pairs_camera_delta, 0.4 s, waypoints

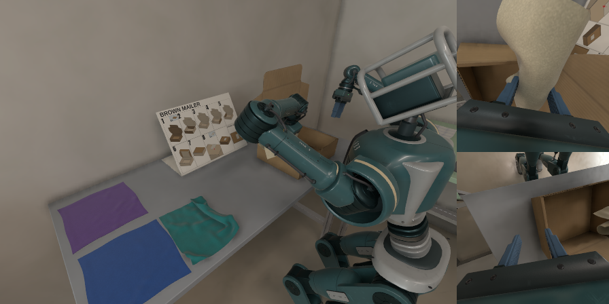R 541 -185 1149, -21 93 31, -72 7 -69, 48. L 224 -76 983, -6 42 90, -58 -75 31, 54. Base. Camera 624, -2 -86 -52

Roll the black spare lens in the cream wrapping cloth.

R: position x=+0 y=+0 z=+0 | L: position x=+0 y=-1 z=-1 rotation rx=+0.1 ry=+0.0 rz=+0.0 grip=-4 | base forward=+1 left=-8 turn_left=+0.0
